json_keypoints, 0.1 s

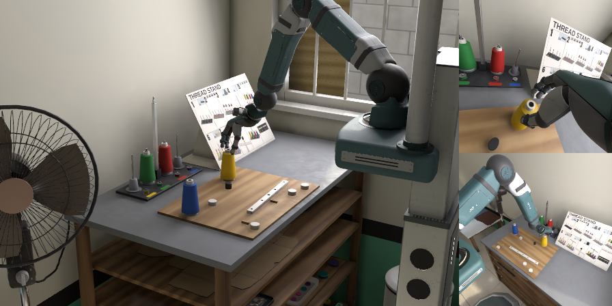R 615 -146 125, 20 23 -95, 77 -64 0, 51, tips 15 14 125, 24 80 125, 6 80 126. Base. Camera -328 1674 846, 43 -84 -34, -89 -46 0
{"arm": {"points": [591.6, -174.5, 239.5, 588.1, -123.5, 125.2, 642.8, -169.1, 125.4], "thumb": [15.0, 13.8, 124.6], "index": [24.4, 80.1, 125.2], "middle": [6.2, 79.8, 125.5]}, "base": [0.0, 0.0, 0.000]}

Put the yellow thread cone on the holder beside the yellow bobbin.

{"arm": {"points": [590.7, -174.9, 218.4, 587.2, -123.8, 104.1, 642.2, -169.7, 104.4], "thumb": [15.2, 13.0, 124.5], "index": [24.4, 80.2, 125.2]}, "base": [0.1, 0.0, 0.000]}
